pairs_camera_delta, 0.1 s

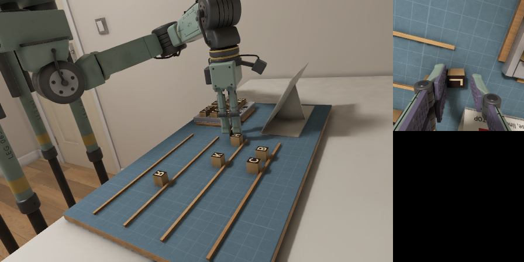R 86 -20 623, 16 91 39, 31 -42 85, 30. Base. Camera 295, -16 -91 -39

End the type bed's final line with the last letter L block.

position x=+0 y=+0 z=+0 rotation rx=-0.1 ry=-0.1 rz=+0.2
